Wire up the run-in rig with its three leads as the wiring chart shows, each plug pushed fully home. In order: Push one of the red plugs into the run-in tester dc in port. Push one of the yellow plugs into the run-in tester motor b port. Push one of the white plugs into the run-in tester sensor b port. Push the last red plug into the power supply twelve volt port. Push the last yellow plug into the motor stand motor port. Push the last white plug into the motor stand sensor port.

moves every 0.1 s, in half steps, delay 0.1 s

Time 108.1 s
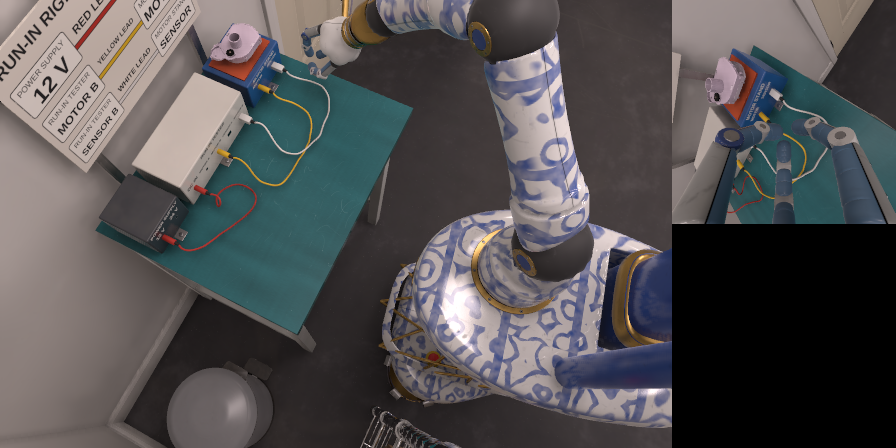C571 R484718415444579526570561463022t500485644i518511646m482511647e549613347

R549456477t500476501i517510500m483510500
R547456477t500478501i517510500m483510500
R547458477t500481500i517510500m483509500
R547458477t500482500i517510500m483509500
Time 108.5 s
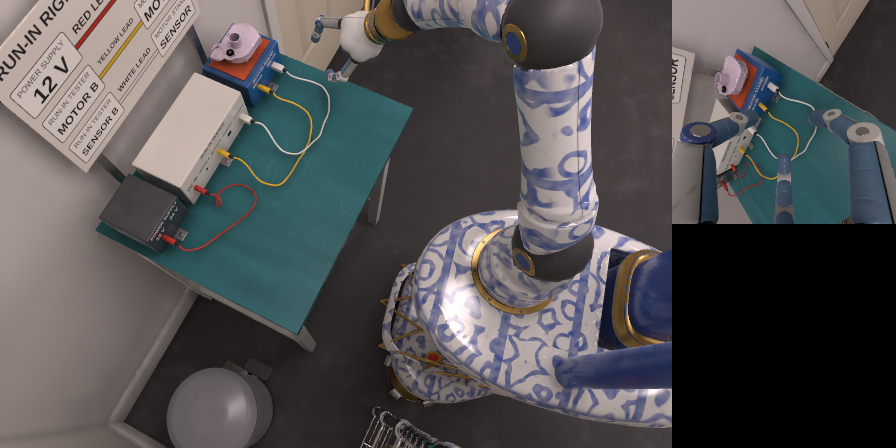C571 R494709410444579526569562463071t500456647i537522647m462522647e556606339

R544460480t500482500i517510500m483509500
R534470485t500482500i517509500m484510500
R522482490t500481500i516509500m484510500
R510492495t500485499i513507499m487508499
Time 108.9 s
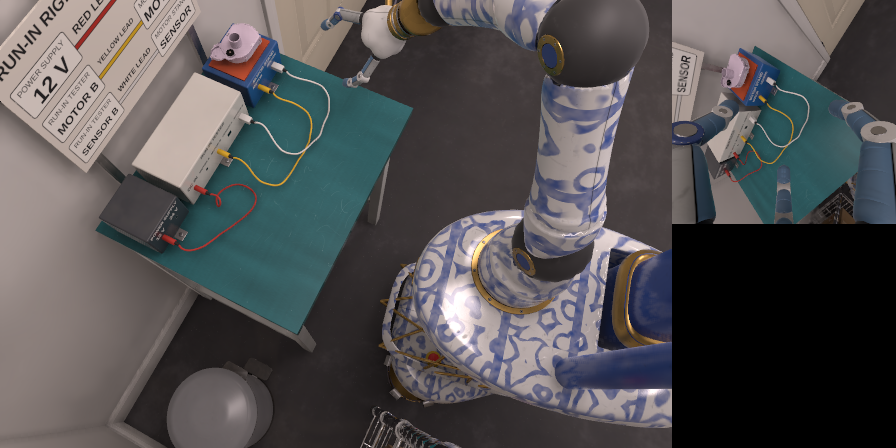C571 R503701405444579526569562463118t500433647i558534647m442533647e562601331

hold
hold
Rt500499500i501501500
hold
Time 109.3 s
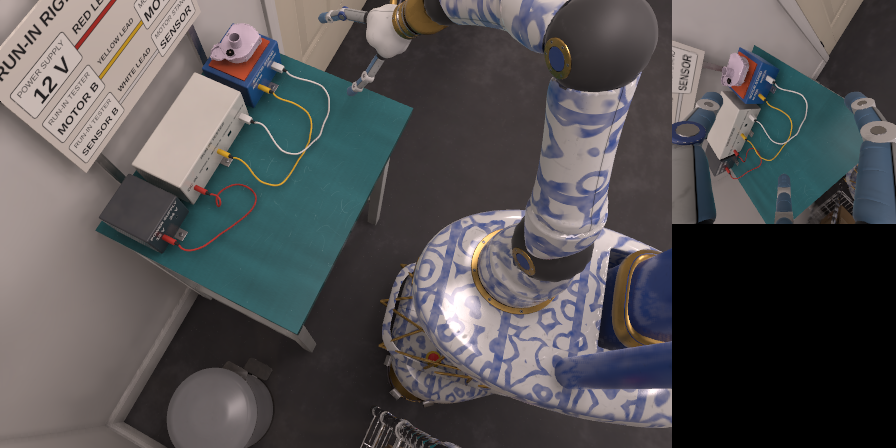C571 R505700405444579526569561463142t500418646i570540646m430541646e563600330

hold
hold
hold
hold
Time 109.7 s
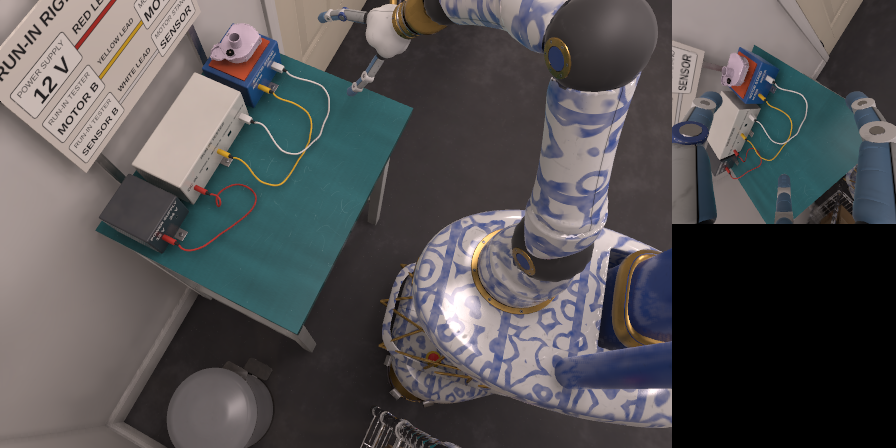C571 R505700405444579526570561463142t500418646i571541646m429541646e563600330

hold
hold
hold
